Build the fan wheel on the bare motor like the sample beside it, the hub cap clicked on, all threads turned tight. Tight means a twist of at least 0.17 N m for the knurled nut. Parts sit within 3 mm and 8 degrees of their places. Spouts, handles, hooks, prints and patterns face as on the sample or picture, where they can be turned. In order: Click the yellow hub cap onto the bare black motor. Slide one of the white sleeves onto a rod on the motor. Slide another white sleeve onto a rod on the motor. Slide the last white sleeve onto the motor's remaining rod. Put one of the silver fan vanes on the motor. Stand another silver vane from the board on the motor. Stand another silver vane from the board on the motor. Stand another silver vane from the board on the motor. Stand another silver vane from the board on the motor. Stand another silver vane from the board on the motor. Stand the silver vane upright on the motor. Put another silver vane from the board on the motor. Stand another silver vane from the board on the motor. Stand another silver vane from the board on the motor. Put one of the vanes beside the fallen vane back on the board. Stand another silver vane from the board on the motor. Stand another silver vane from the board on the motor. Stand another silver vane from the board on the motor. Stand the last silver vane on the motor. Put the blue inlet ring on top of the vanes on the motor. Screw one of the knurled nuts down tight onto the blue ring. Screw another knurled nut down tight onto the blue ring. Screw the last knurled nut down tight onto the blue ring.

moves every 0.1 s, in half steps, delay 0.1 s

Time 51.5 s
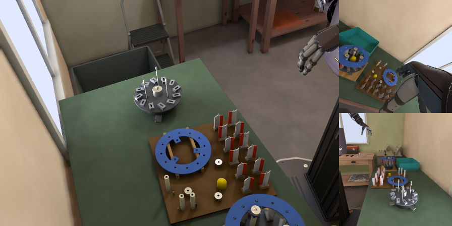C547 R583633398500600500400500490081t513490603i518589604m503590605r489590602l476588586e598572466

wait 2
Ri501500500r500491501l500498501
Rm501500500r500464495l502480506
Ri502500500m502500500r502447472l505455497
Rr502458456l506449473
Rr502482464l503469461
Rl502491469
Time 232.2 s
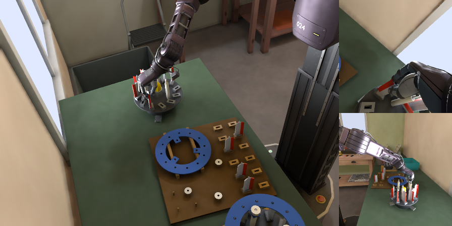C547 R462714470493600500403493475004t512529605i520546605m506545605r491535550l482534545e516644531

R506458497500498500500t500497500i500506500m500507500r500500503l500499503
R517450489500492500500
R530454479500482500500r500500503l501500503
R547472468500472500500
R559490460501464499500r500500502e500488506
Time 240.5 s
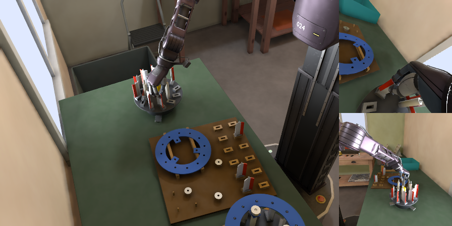C547 R473715469500600498424499435001t512533605i520546606m505547605r492534550l482534545e518639538

hold
Rt501504499i500499500m500498500
R501498499t501500500i500499500m500499500
Rt500498500i500502500m500502500
R501494499t500496500i500504500m500504500
R501478499t500494499i500507499m500507499r500500501l500500501
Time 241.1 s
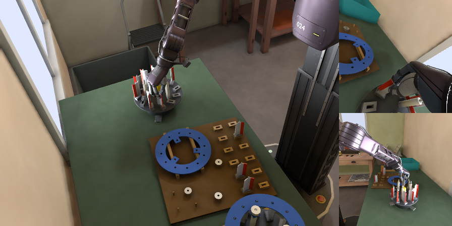C547 R473714469500600498424499435004t513531605i520547606m506548606r492534550l482534545e518638538

R503460500i500505500m500504500r500500502l500499502
R504452499500494500500t500497500l500499503
R504452499500484500500r500500502
R503460497503474500500l501499502
R501470499503468500500r500500502l500500501e497468500
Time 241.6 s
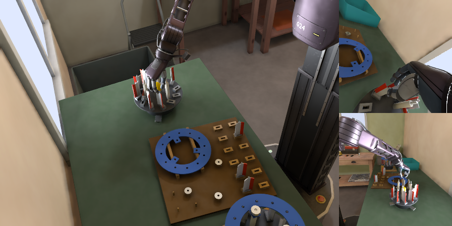C547 R473704469500600498429499430015t513525605i520553606m506553606r492534552l482533548e518633541

R501478499501464499500l500500502e497476497
R501480499500464500500r500500502l500500501
R501482499501464501500
R503484500501464501500
R503486497501470501500
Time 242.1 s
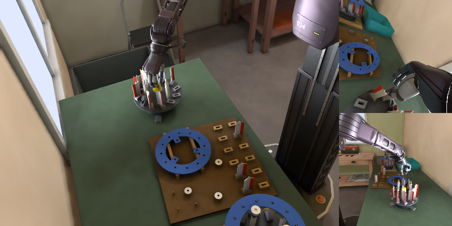C547 R473699469500600500454500411015t513525605i520553606m506553606r492534555l482533550e518630540

R503490497500478500500
R503494497500488500500
hold
hold
B500499501
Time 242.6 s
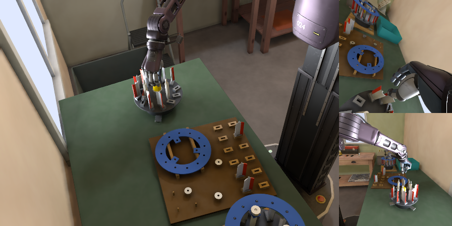C547 R473698469500600500466500406015t513525605i520553606m506553606r492534555l482533550e518630540

B498493507
B495481518
B491468529
B489458538
B488453542
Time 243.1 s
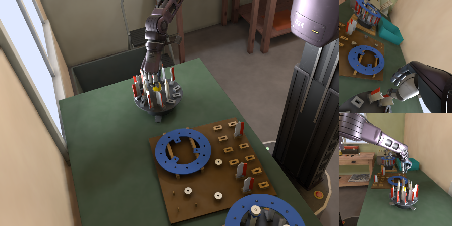C547 R472697468500600500472500404015t513525605i520553606m506553606r492534555l482533550e510630544

B488454542
B489460537
R506498492 B492469529
B495481518
hold
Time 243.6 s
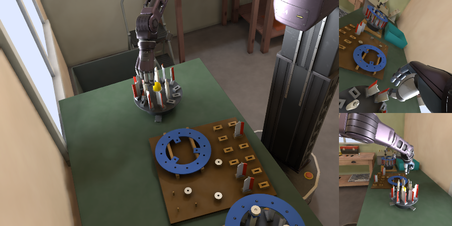C547 R467698470500600500485500401015t513525605i520553606m506553606r492534555l482533550e497630548

hold
hold
hold
hold
hold
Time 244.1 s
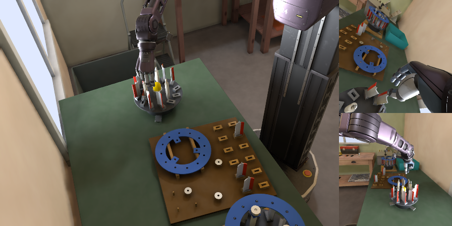C547 R468697469500600500486500401015t513525605i520553606m506553606r492534555l482533550e497630548

hold
hold
hold
hold
R490500521500492500500
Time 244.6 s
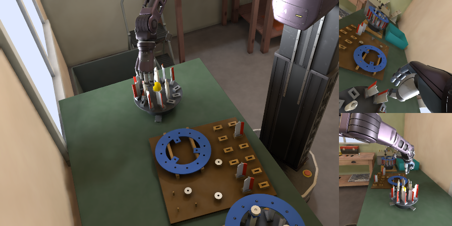C547 R467698470500600500486500401015t513525605i520553606m506553606r492534555l482533550e497630548

R474504545500482500500
R458508568500474500500
R447510581500468500500
R443514585500464500500
R449520580500464500500
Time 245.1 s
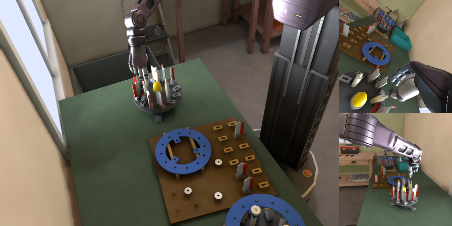C547 R457700485501600500506500400015t513525605i520553606m506553606r492534555l482533550e498636551

R465528556500474503500
R481532532500486503500
R494522511501494501500
hold
R503498500
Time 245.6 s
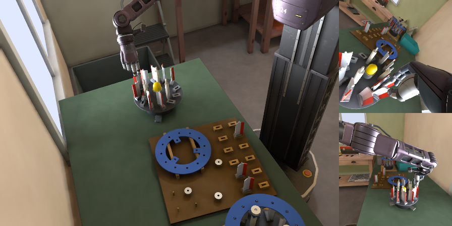C547 R450706495500600500522499402015t513525605i520553606m506553606r492534555l482533550e498641545

hold
hold
hold
R503518500
R501536501
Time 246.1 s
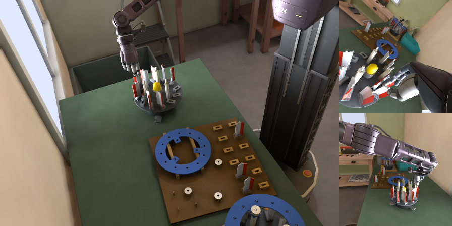C547 R450707495500600500522500402015t513525605i520553606m506553606r492534555l482533550e498642545

R503540500
R503532497
R504518499
hold
R503498500
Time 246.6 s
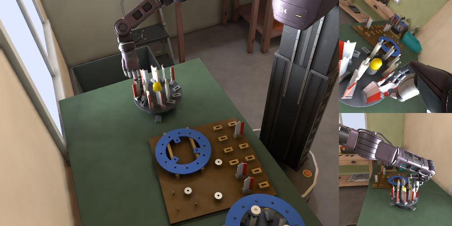C547 R450714495500600500522500402015t513525605i520553606m506553606r492534555l482533550e498646542

hold
hold
R503498500t500506500i500494500m500494500
hold
Rt500506500i500493500m500494500
Rt500506499i500493499m500494499
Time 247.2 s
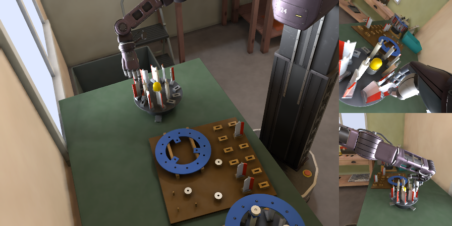C547 R450714495500600500522500402005t513530605i520548606m506548606r492534555l482533550e498646542

R503492500t500506499
R503480500t500504499i499497499m500498499e498482507
R504464499t501507498i499497499m499498499r500500498l500500498
R506452497m499498498l501500498
R510432496t501508498i499496499m499496499r500500498
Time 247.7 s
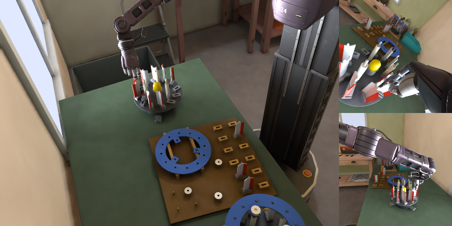C547 R450709495500600500522500402000t513533605i520544606m505545606r492534554l482533549e498641545

R517408492r500500498l501500498
R533398482500498500500
R556410469r500500498
R577434454499498499500e512462541
R592462445
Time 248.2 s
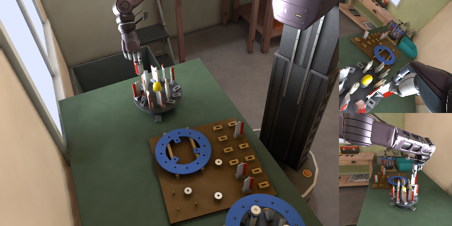C547 R458688491499600500523500403000t513533605i520544606m505544606r492534551l483533547e499630556

R599486438499498499500r500501499l500501499
R600504437497498500500
R602520439496498498500
R597534443
R595548443499498499500e489508471
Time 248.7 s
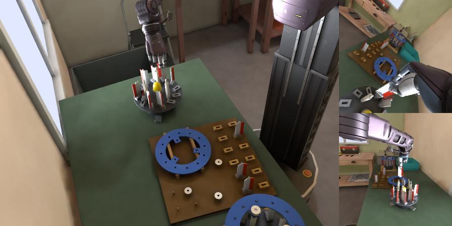C547 R483687475500600498524498403000t513533605i520544606m505544606r492535550l482534546e500630557

R589556445499498499500
R586560445499498499500
R586562448
R585562449497498500500
R587564450
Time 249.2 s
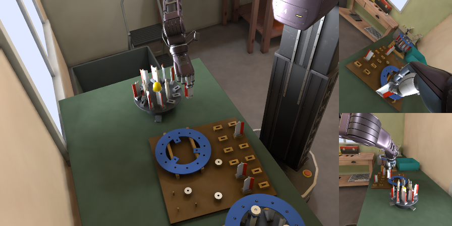C547 R506703462501600498526498403000t513533605i520544606m505544606r492535550l482534546e496635544

R586564448
R582568449
R566566459497498500500
R544560474
R523542489
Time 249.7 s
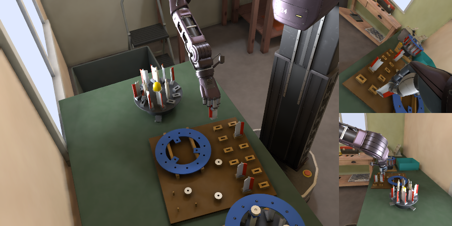C547 R525720450501600496527496404000t513533605i520544606m505544606r492535550l482534546e498651531

R510520496
hold
Rt500507497m500496497r499500499
hold
hold
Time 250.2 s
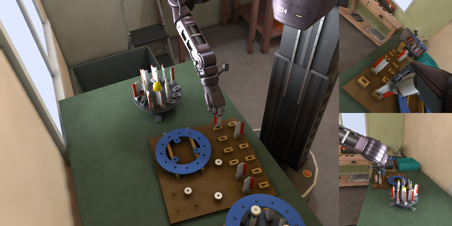C547 R527724449501600496527496404000t513533605i520544606m505544605r492535550l482534545e499653530

hold
hold
R500508500500506500500
R499518499499510499500
R500524497
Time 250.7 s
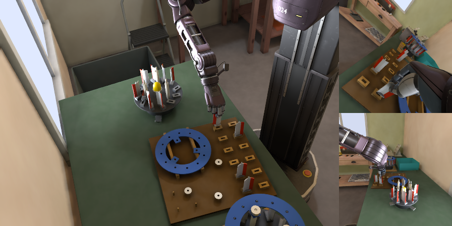C547 R527725449501600496525496403000t512533605i520544606m505544605r491535550l482534545e500655530

R501522499i499496498m500497499
R503518500
hold
R500504500
hold
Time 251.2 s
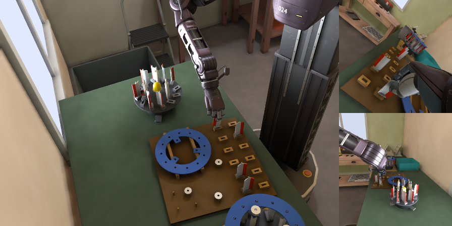C547 R527729449502600495523495403000t512533604i520544605m505544605r491535550l482534545e501657530

hold
hold
R500498500
R500494500
R500494500500502500500
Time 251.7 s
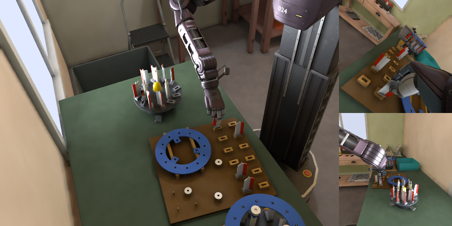C547 R527728449502600495523495403000t512533604i520544605m505545606r491535550l482534545e501657530

R500496500500504497500
R501498501499504496500
R501498501499504496500
R501498501499504496500
R500498500499504496500
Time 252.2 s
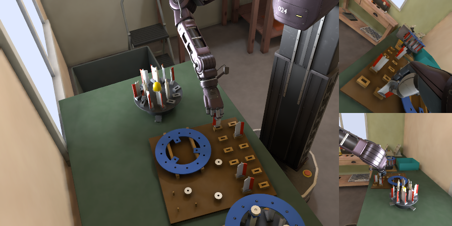C547 R526728449505600494519493402000t512533604i520544605m505545606r491535550l482534545e501657532

R500498500499504496500
R503498500499504496500
R503498500499504496500
R500498500499504496500
R500498500497504494500
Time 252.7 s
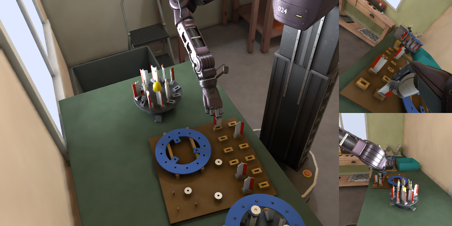C547 R526727449509599493515491402000t512533604i520544605m505545606r491535550l482534545e501657533

R501498501
R501498501499502499500
hold
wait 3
R504502499
R504502499499502501500
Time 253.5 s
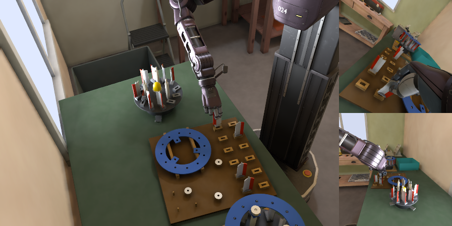C547 R526727450510599491514490401000t512533604i520544605m505545606r491535550l482534545e501657534

R504502499500502503500
R504502499500502503500
R504502499
R504504499
R503508500t502507498m500496498
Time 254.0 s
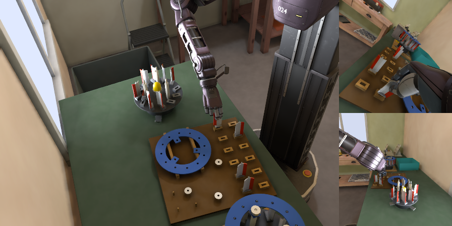C547 R526728449509599491512490401000t512533604i520544605m505545606r491535550l482534545e502659534

R503510500
hold
hold
hold
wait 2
R501504499
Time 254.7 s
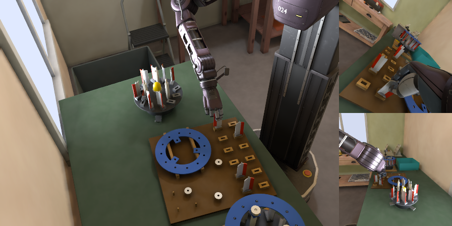C547 R527729450509599491512490401000t513533604i520544605m506544605r491535550l482534545e502660534

R501508499
R503508500
hold
hold
hold
R501498499t500503499i499498499m500498499
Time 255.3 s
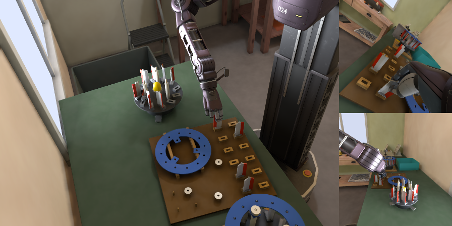C547 R527731450509599491512490401000t513533604i520544605m506544605r491535550l482534545e503660534

Rt500501500i500499500m500499500
R501496499t500498500i500502500m500502500
R504494499t500496500i500504500m500505500
R503482500t500493499i500510500m500509499r500500501l500500501
R503468500t500495500i500507500m500507500r500500502l500499502
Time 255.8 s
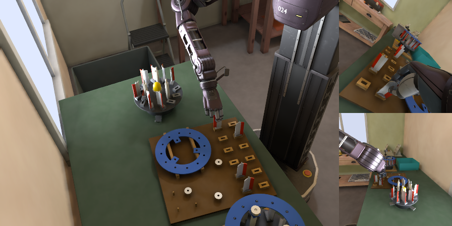C547 R527729449509599491512490401008t513529604i520549606m506549605r491535550l482534546e502660534

R501458499m500503500
R501458499r500500502l501499502e490474504
Rl500500501e493484501
R503498500r500500502l500500501
R504508499l500500502
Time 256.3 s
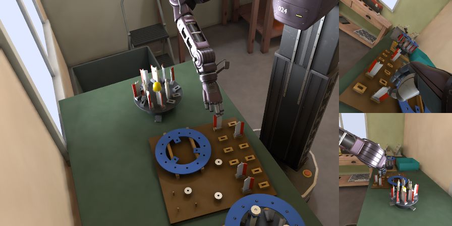C547 R526722449509599491512490401015t513526605i520553605m506553605r491534553l482533548e501656535

Rr500500502
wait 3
Rt500499500i500502500m499500500
Rt500492501i499511502m499494495
Rt499479502i498523502m499485480
Rt500470499i496529499m500484466
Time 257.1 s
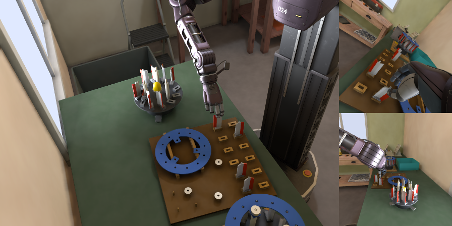C547 R527723449509599491512490401021t513521605i520560607m505548602r491534555l482533550e501656535

Rt500473497i493524496m501493469
Rm501499482
Rt500492498m500499493
Rm500500495
hold
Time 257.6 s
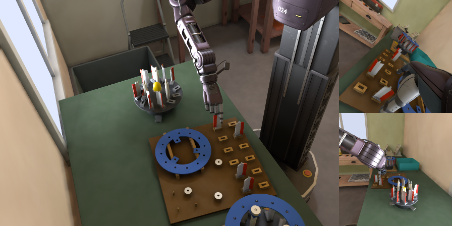C547 R527723449509599491512490401059t512490603i513589604m505536566r491534555l482533550e501656535

hold
hold
hold
R484490512503514503500t500505501i500495501
R463478525504530504500t500517501i500484501
R443468538506546503500i500485501
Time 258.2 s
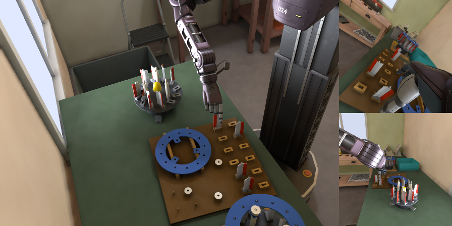C547 R524721451507599492506491401055t512493604i513585605m505537563r491534555l482533550e501656539

R430462548507556502500t500512500i500487500
R424460551508560503500t500513500i500487500
R421458551508562503500t500514500i500488500e502472542
R421458548510562502500t500512500i500488500
R421458548510562499500t500509500i500490500
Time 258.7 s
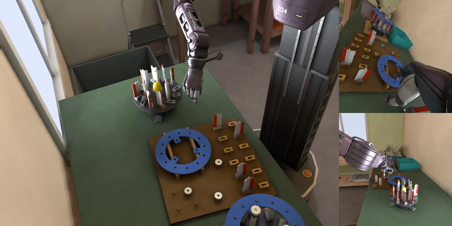C547 R504711463502600496456497410020t512516605i513562605m505537562r491534555l482533550e502651551

R421462551510562499500t500504500i500495500
R420464552510562499500t500503500i500496500
R417466552509562497500t500501500
R418470551509562495500t501507498i501492498m500500499l501500499
R417474552509564495500t500503499i500496499m500500499l501500500
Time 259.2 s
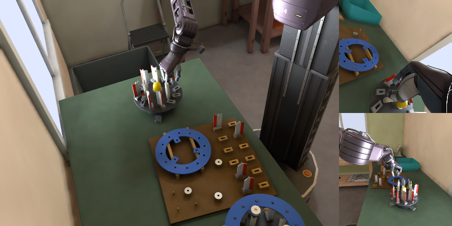C547 R482702477504600502415505447010t513523605i513553605m505536562r491534555l482533550e502645556

R417476552509564495500t500501500i500502500m500500501e492480491
R417480552509562495500m500500501e489472488
R420482549506560494500e486466483
R437490541503550494500e488472481
R454494530503536497500e490478484
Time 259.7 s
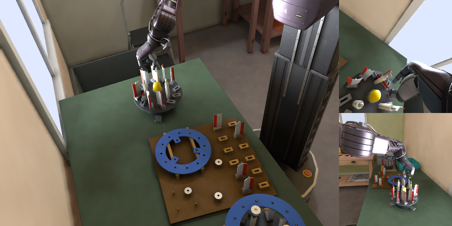C547 R461697490512599503401512501007t513525604i513553605m505537563r491534555l482533550e499639553

R477496516501518499500
hold
hold
R504500499501500501500
hold
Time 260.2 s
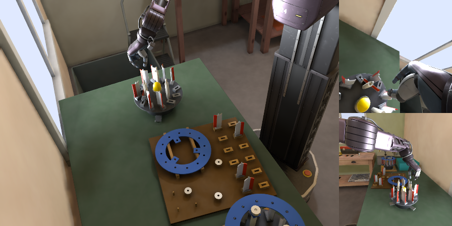C547 R456696493514599503402514513008t513525604i513554605m505537563r491534555l482533550e499637552

hold
R501498499
hold
hold
R501516499502500493500
R501536499503500486500e493500479
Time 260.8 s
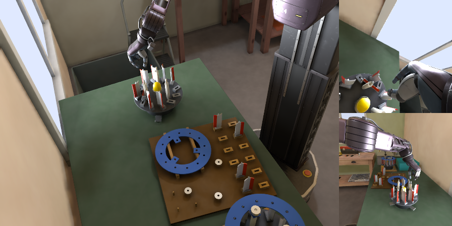C547 R456698493516599503402515513008t513525604i513554605m505537563r491534555l482533550e498638551

R501548499505500482500e493498476
R499550499503500483500e492500472
R501550499502500487500e496508479
R500544500
R503540500501500499500
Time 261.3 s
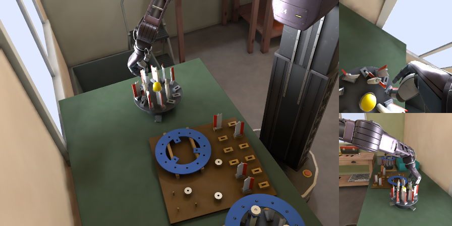C547 R456711493528596506405527513008t513525604i513554605m505537563r491534555l482533550e497639544

R503534500
R503520500
hold
R503500500
hold
hold
